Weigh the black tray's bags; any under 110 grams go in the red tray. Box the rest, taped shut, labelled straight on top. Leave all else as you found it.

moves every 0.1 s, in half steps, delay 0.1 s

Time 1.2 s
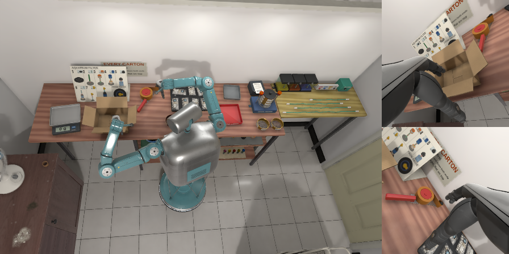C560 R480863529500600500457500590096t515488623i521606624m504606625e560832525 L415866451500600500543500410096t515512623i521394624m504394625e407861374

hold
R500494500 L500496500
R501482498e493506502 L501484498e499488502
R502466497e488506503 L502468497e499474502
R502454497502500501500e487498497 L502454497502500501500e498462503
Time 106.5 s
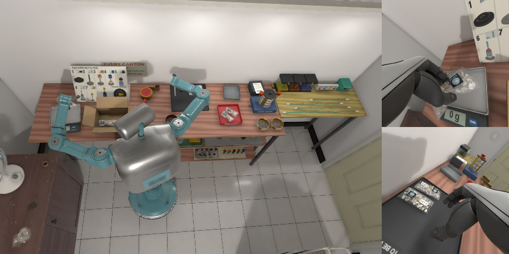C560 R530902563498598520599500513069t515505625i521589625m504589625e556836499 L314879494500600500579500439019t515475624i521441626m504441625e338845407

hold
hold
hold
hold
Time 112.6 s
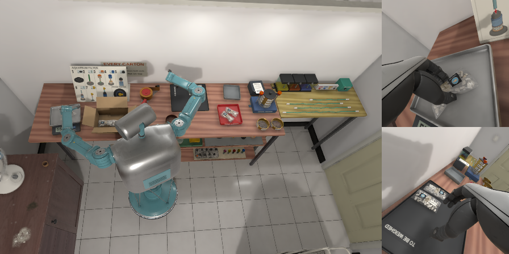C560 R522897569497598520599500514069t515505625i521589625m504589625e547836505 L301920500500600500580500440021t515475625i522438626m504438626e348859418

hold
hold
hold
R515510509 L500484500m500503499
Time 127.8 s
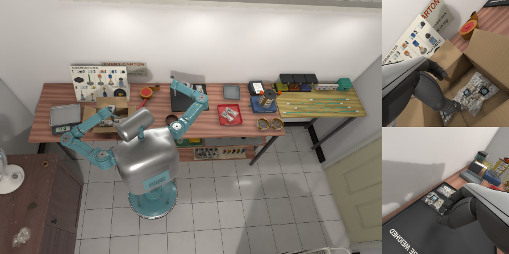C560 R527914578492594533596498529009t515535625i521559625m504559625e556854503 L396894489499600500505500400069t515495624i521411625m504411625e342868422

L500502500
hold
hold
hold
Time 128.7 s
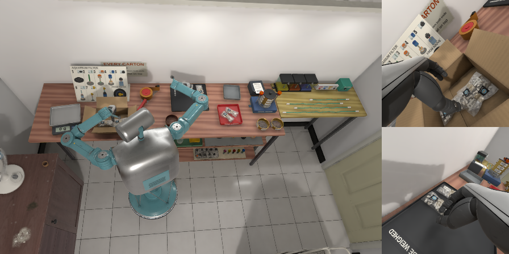C560 R528914578492595531596498528010t515535625i521559625m504559625e556856503 L396894489499600500505500400069t515495624i521411625m504411625e342870423

R538500519480518497500t500483500i500516500m500517500
R540500521478518496500t500482500i500518500m500518500
R540500521478518496500t500482500i500518500m500518500
R533500516481516495500
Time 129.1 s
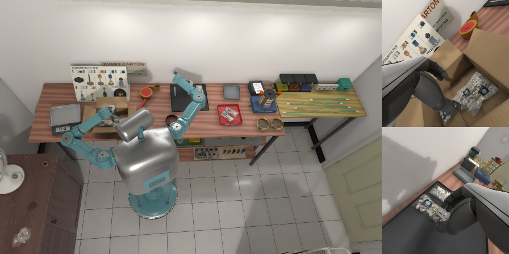C560 R535914581497598520598499518039t515520625i521574625m504574626e549855507 L396894489499600500505500400069t515495624i521411625m504411625e342870423

R524500511487512497500
R514500505493506499500
R506500502
hold
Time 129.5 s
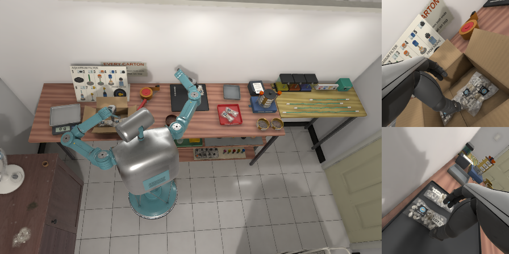C560 R541914583500600507600499508069t515505625i521589625m504589625e543856511 L396894489499600500505500400069t515495624i521411625m504411625e342870423

hold
R499514502
R499530504
R499540504
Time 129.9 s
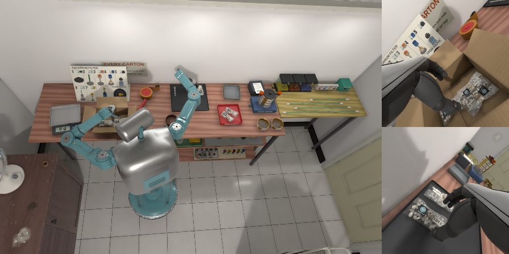C560 R541916584501600507600499508070t515504625i521589625m504589625e542856511 L396894489499600500505500400069t515495624i521411625m504411625e342870423

R499540504
R498536503
R499532502
R500530503
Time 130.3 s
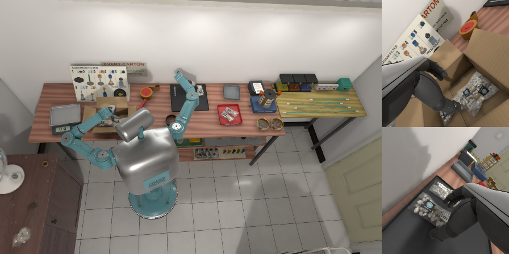C560 R541923585501600507600499508070t515504625i521589625m504589625e539860512 L396894489499600500505500400069t515495624i521411625m504411625e342870423

R500526503
hold
R500506500
Rt500501500i500498500m500497500
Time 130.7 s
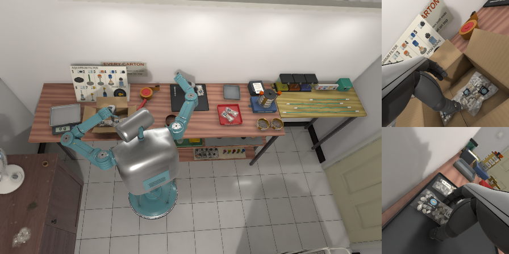C560 R541928585501600507600498508070t515504625i521589625m504589625e538862512 L396894489499600500505500400069t515495624i521411625m504411625e342870423

Rt500507500i500492500m500491500
Rt500510500i500488500m500488500
Rt500511500i500488500m500488501
Rt500510500i500488500m500488501
Rt500510500i500488500m500488500
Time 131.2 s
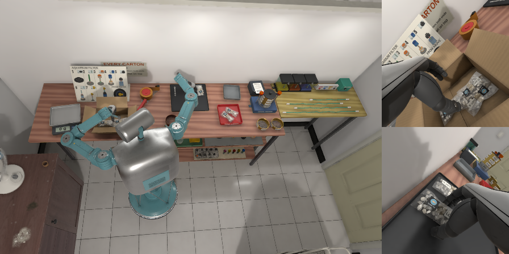C560 R541928585501600507600499508054t515510625i521578626m504580625e538863512 L396894489499600500505500400069t515495624i521411625m504411625e342870423

Rt500510500i500487500m500488500
Rt500510500i500487500m500488500
Rt500512500i500493500m500488500
Rt500514499i500493499m500494500
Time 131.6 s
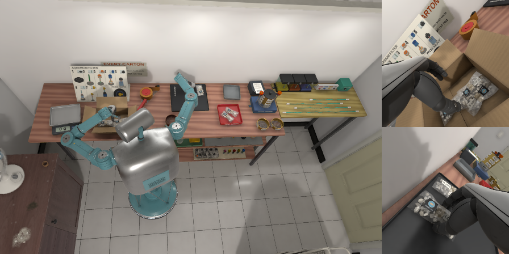C560 R541928585501600507600499508035t515518625i521566626m504569625e538862512 L396894489499600500505500400069t515495624i521411625m504411625e342870423

Rt500502499m500494500
Rt501509498i500492498m500497499
Rt501513497i499490497m500496498
Ri499491498m500497499
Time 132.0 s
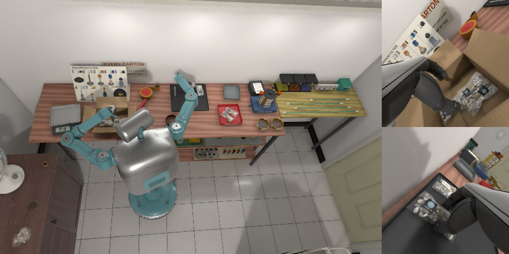C560 R541928585501600507600499508027t515519625i522561626m504562626e538862512 L396894489499600500505500400069t515495624i521411625m504411625e342870423

hold
hold
hold
R502488497 L486494502500502500500
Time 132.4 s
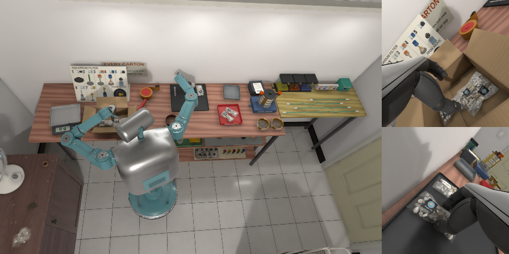C560 R541928585500600507600499508023t515522625i521558626m504561625e538862512 L396894489499600500505500400069t515495624i521411625m504411625e342870423

R501468496 L468488503500504500500
R495450494 L445480503500506500500
R486448489500498500500e516470495 L426476504500508500500
R464456482498486499500i500495498m500498499 L415472505500510500500
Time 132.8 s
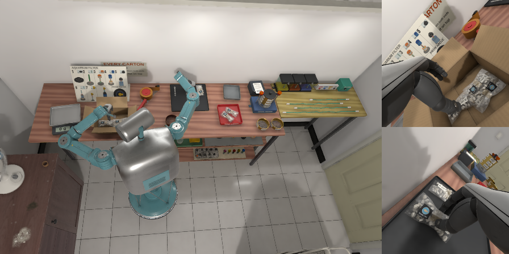C560 R540921584501600507600499508016t515527624i521557626m504560625e540860511 L387891490499600500502500400069t515495624i521411625m504411625e339868419

R437466477498474499500t500507499 L412470505500510500500
R416474471498468499500 L411470504500510500500
R406476468498464499500m500498500 L411470504500510500500
R405478466497464500500i500495499 L415470505500508500500
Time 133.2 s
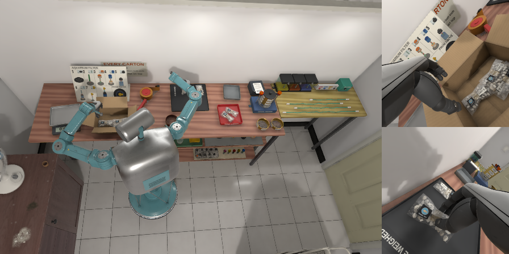C560 R526914578500600507596498527015t515528624i521556625m504559625e544856510 L369885491499600500494500400069t515495624i521411625m504411625e334865409

R403480468497464500500e492486504 L425474505500508500500
R402480467497464500500t501507498i499494498m500498499e484484508 L442480503500506500500
R402478467497464500500i499494498m501497499e481488508 L460486502500504500500
R403478465499464502500e474490510 L480492500
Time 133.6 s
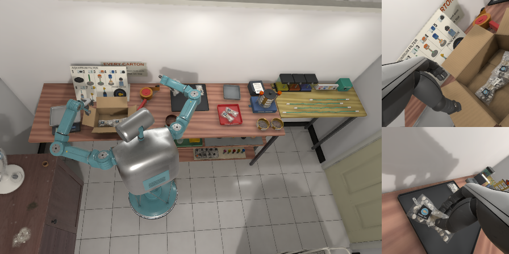C560 R505909571499600505586498552014t515528624i521556626m504559625e542853511 L354879491500600500489500401069t515495624i521411625m504411625e333863406

R405480466499464502500e471490511
R403480468498464499500e465488513
R403480468498464499500
R406480468497464500500
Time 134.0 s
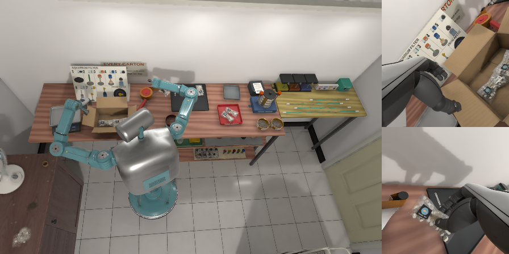C560 R485905564498600504569498572013t515529624i521556626m505558625e536851513 L353879491500600500488500401069t515495624i521411625m504411625e332862405

R414480471497466500500
R432484477499474502500 L500500500
R452490483499482502500
R476494492
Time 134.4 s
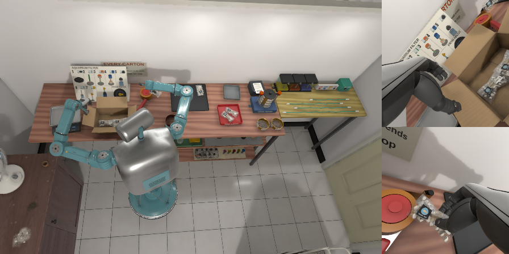C560 R468902558497600503552499586013t515528624i521556626m505558625e528850516 L352879491500600500488500401069t515495624i521411625m504411625e332862405

hold
hold
hold
hold
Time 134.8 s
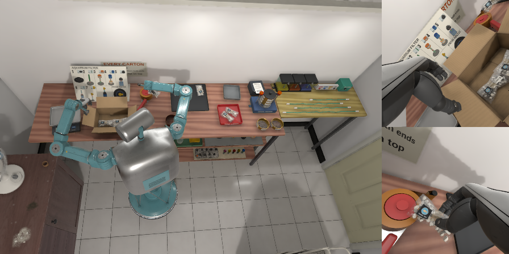C560 R466901557497600502550499587013t515528624i521556626m505558625e526849516 L353879491500600500488500401069t515495624i521411625m504411625e332862405

B500500499
B500496493
B499490481
B497483466
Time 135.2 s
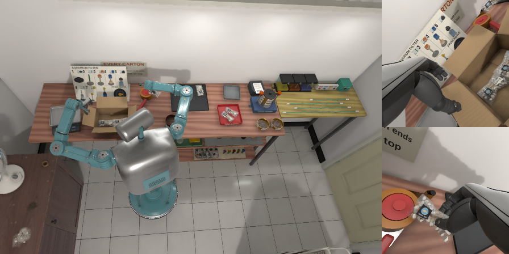C560 R469901558497600502551499586013t515528624i521556626m505558625e528849516 L355879493500600500487500401069t515495624i521411625m504411625e333862407

B496476454
B495471444
B494467436
B493465431
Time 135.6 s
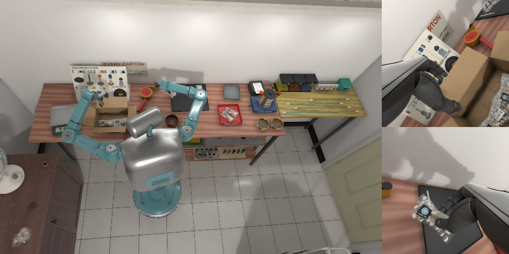C560 R499901559498600503562499579013t515528624i521556626m505558625e553849509 L377879510500600500474500403069t515495624i521411625m504411625e345862428

B493464429
B493464430
B493466433
B494469438
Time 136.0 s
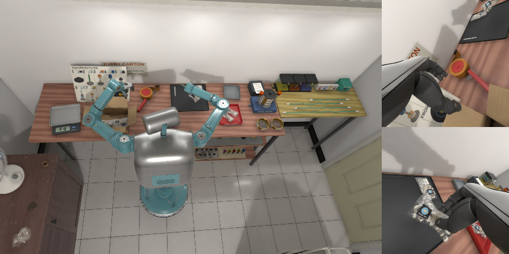C560 R556901550498600503579500561013t515528624i521556626m505558625e591849492 L426879533499600500451499413069t515495624i521411625m504411625e371862458

B495473447
B496479458
B498485470
B499492484
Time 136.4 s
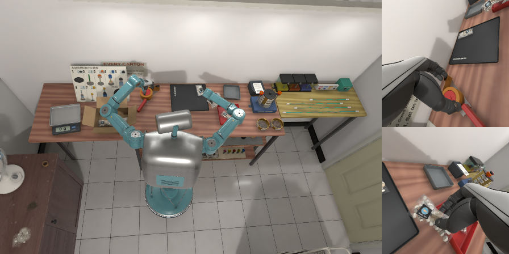C560 R590901538498600503587500548013t515528624i521556626m505558625e617849473 L458879540499600500439499421069t515495624i521411625m504411625e394862476

B500497493
B502496489
B505489476
R507502501500500500500 B508482461
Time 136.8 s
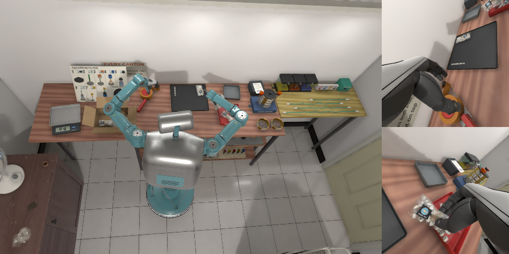C560 R596901534499600503589499545013t515528624i521556626m505558625e623849468 L465879543500600500435500424069t515495624i521411625m504411625e400862481

B510476449
B511472440
B512469433
B512468429
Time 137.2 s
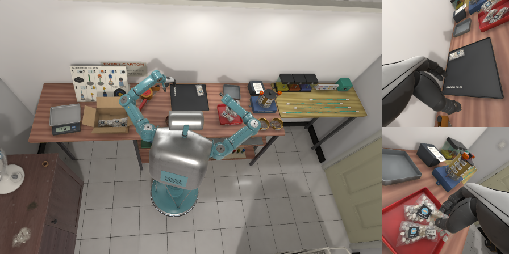C560 R630901521500600504596499529013t515528624i521556626m505558625e642850453 L502879551500600500424500436069t515495624i521411625m504411625e424862499

R500500500 B512467429
B512468431
B512470435
B510474442
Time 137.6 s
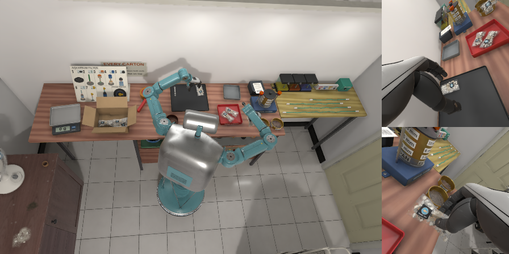C560 R669901495500600504600499508013t515528624i521556626m505558625e666850426 L550879552499600500411500454069t515495624i521411625m504411625e463862519

B509478452
B507484463
L497500500 B504490476
B502496490
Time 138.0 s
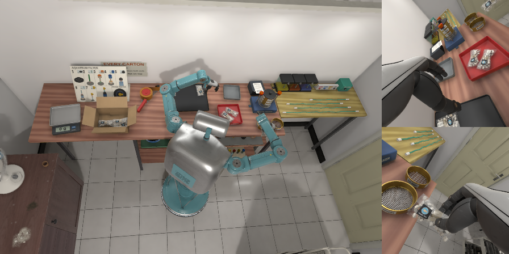C560 R690901475501600504600500494013t515528624i521556626m505558625e678850404 L580879548499600500406499467069t515495624i521411625m504411625e492862527

hold
hold
hold
hold
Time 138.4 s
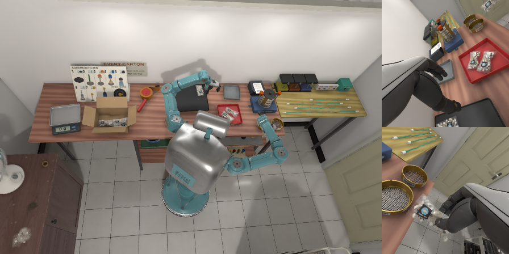C560 R690901474501600503600499493013t515528624i521556626m505558625e679850402 L581879547500600500406500467069t515495624i521411625m504411625e495862528

hold
hold
R487498513500494500500 L493514515500502500500
R471498528500486500500 L484528533500504500500
R453498547500478500500 L474546553500506500500
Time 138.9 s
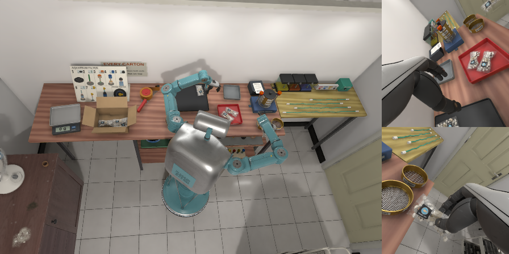C560 R690901474501600503600499493013t515528624i521556626m505558625e679849402 L582879548500600500405500468069t515495624i521411625m504411625e495863528

R441498560498470499500 L467558568500506500500
R436498566498466499500e481494551 L464566576500508500500
R432498568500466500500e478490551 L461568579500508500500
R430498570499466502500 L461568579501508498500
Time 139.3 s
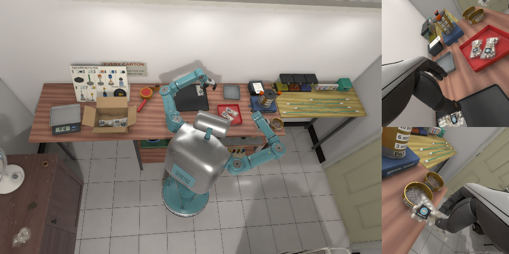C560 R678901486501600503599499515013t515528624i521556626m505558625e676849411 L575891562499600500404499473069t515495624i521411625m504411625e491867527

R429498572499464502500 L463570577501508498500
R429498572500464500500 L465568577500510500500
R430498570500466500500 L466562573502508501500
R430498570500466500500e463498555 L473550555502506501500
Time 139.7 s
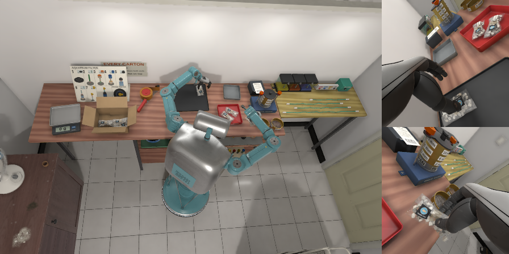C560 R663901501500600502592499540013t515528624i521556626m505558625e670849423 L567906578500600499402500479069t515495624i521411625m504411625e494871526

R430498570500464500500e462494549 L481534538502504501500
R430496570500464500500 L490516520
R432496568500466500500
R433498567500468500500
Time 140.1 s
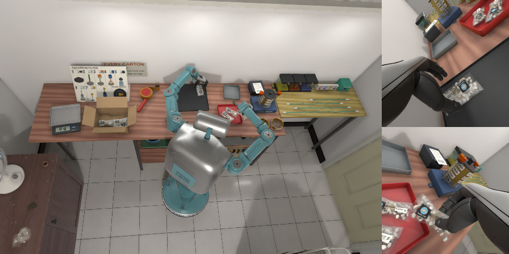C560 R648900516500600501579500562013t515528624i521556626m505558625e661849434 L562914587500600500402500482069t515495624i521411625m504411625e499872527

R437498562500468500500 L500500500500500500500
R452498549500476500500
R467498533500484500500
R485500516
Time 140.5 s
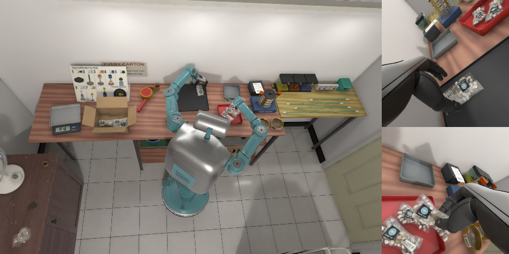C560 R635900529500600500563500577013t515528624i521556626m505558625e652850443 L562914587500600500402500482069t515495624i521411625m504411625e500872527

R495500504502496501500
hold
hold
hold
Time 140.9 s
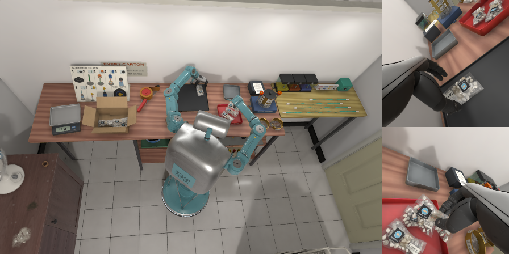C560 R633900531499600500560500580013t515528624i521556626m505558625e650850444 L562914587500600500402500482069t515495624i521411625m504411625e500872527

L500500500
L500502500
L502514501
L500530503
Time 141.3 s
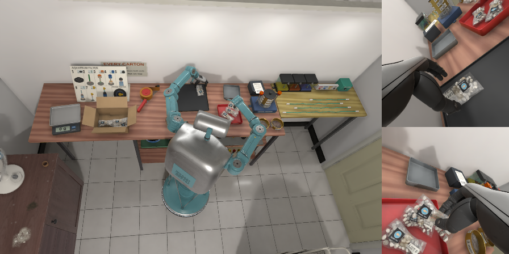C560 R633900531499600500560500580013t515528624i521556626m505558625e650851444 L562914587500600500402500482069t515495624i521411625m504411625e500872527

L500538503500502500500
L499540502
L500536500
L500532500
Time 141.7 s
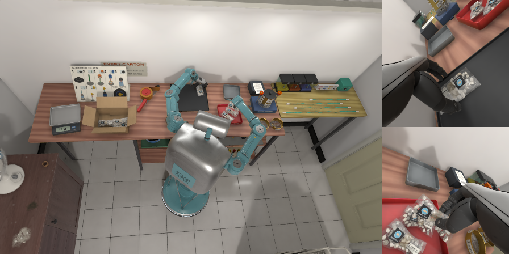C560 R633900531499600500560500580013t515528624i521556626m505558625e650851444 L562922588500600500401500483069t515495624i521411625m504411625e501875526

L500528500
L500526500
L500516500
L500506500
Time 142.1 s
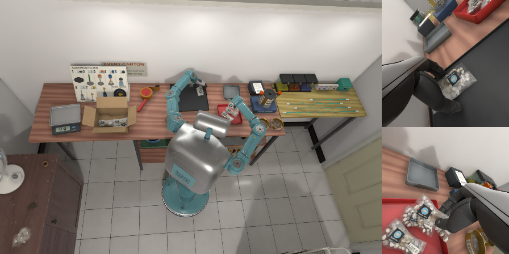C560 R633900530499600500560500580013t515528624i521556626m505558625e650851444 L563928588500600500401500483069t515495624i521411625m504411625e502877526

Lm500500501
Lt500497500i500503500m500503501
Lt500492500i500509500m500508501
Lt500488500i500512500m500512500
Lt500489500i500512500m500512500
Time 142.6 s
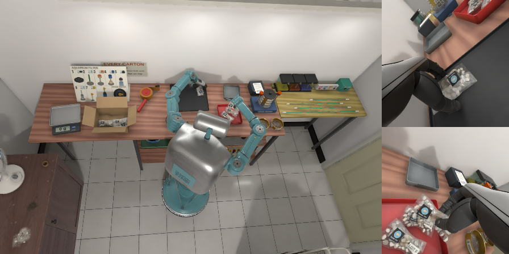C560 R633900530499600500560500580013t515528624i521556626m505558625e650851444 L563928588500600500401500483064t515493624i521414625m504413625e502877526

Lt500489500i500512500m500512500
Lt500490500i500512500m500512500
Lt500490500i500512500m500512500
Lt500502500i500513500m500513500
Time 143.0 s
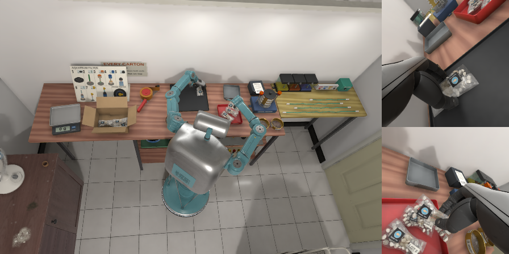C560 R633900530499600500560500580013t515528624i521556626m505558625e650851444 L563928588500600500401500483044t515485625i521426626m504426626e502877526

Lt500498499i500503499m500504499
Lt501491498i500506498m500502498
Lt501486498i500505498m500501498
Lm500502499
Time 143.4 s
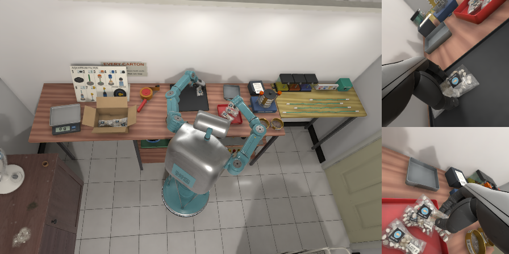C560 R633900530499600500560500580013t515528624i521556626m505558625e650851444 L563928588500600500401500483037t515485624i521433625m504434625e502877526

hold
hold
R502486501e498484503 L500486497
R503470500 L499468494
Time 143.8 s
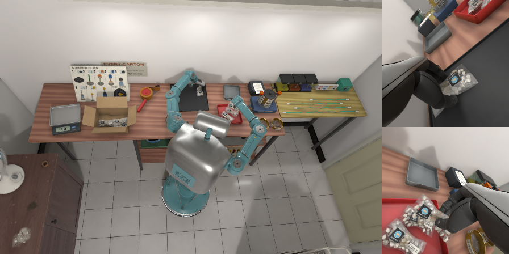C560 R633900530499600500560500580013t515528624i521556626m505558625e650851444 L563928588500600500401500483032t516481624i521434625m504434625e502877526

R504448495500502500500 L499450492
R505436494 L497442485e470476502
R505430494 L489440469
R505434494500502500500 L479442448
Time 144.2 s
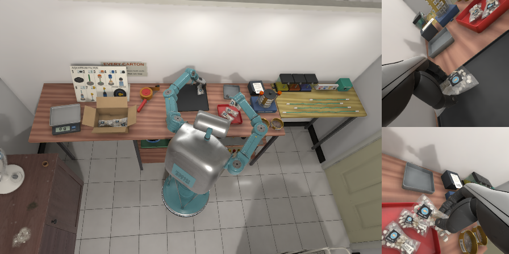C560 R634889530499600500561500579013t515528624i521556626m505558625e650845443 L562917585500600500401500483031t516480624i521434625m504434625e498874526

R504448495 L472442432
R502464497 L469440425
R501482498 L469440423
L469440423
